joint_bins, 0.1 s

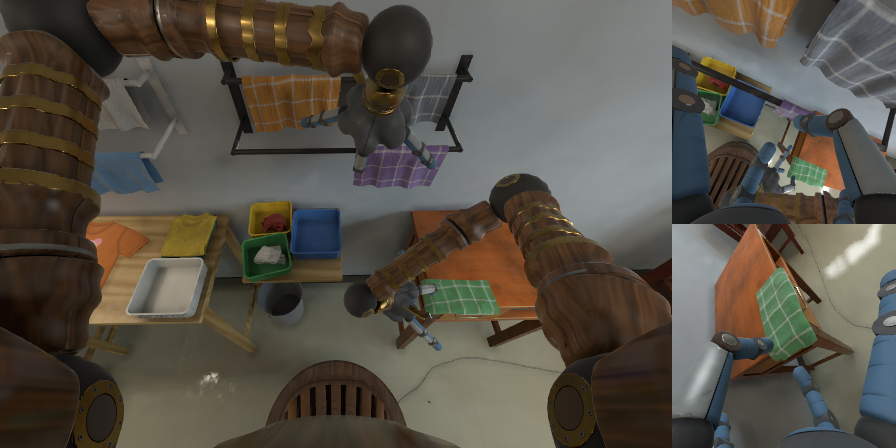R joints 25 72 -139 124 51 -116 18, 401 -269 55, 26 -74 -62, -5 63 -78, 48, tips 0 -34 179, 146 0 158, 0 34 179, -146 0 157. L joints 19 106 -83 120 -101 94 83, 594 -70 479, 49 1 -87, 83 -33 46, 44, tips 0 32 179, 144 0 159, 0 -32 179, -146 0 157. Torso joints 406. Base. Head 0 55. Camera 110 -1 860, 58 0 -82, 0 -100 0

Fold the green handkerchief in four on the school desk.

125 127 128 125 131 130 132 63 128 128 128 128 128 128 128 128 128 128 128 128 128 128 128 126 128 128 126 57 128 128 128 128 128 128 128 128 128 128 128 128 128 128 128 128 128 128
